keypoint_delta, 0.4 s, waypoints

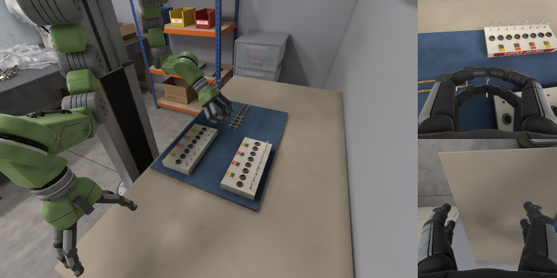R -249 425 186, 16 98 -8, 45 0 90, 126, tips 18 -74 147, 18 74 147, -18 74 147, -18 -74 147. L 54 433 611, 58 71 -41, -56 -2 -83, 0, tips 18 7 130, 18 -6 130, -18 -7 131, -18 7 131. Base. Camera 516, -2 66 75, 100 3 0

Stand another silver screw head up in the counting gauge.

R500500500 L417536446536410457538410455t500498499i500502499m500503498r500496498 B500500500
